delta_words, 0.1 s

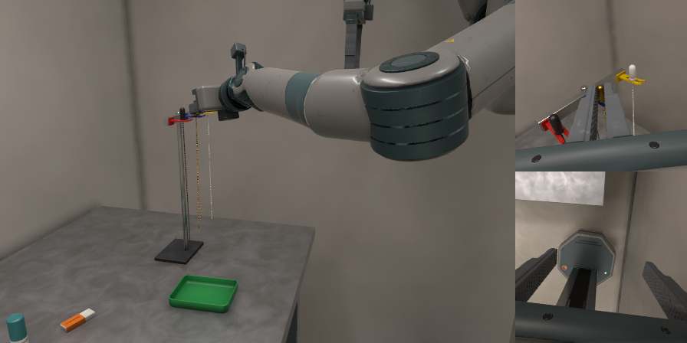R 258 11 1082, 0 100 0, 33 0 94, 128. L -143 100 918, -55 23 80, 82 0 57, 11. Camera 491, 0 27 96, 100 0 0

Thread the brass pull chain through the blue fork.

R right 0 tipaway 0 L right 0 close 3
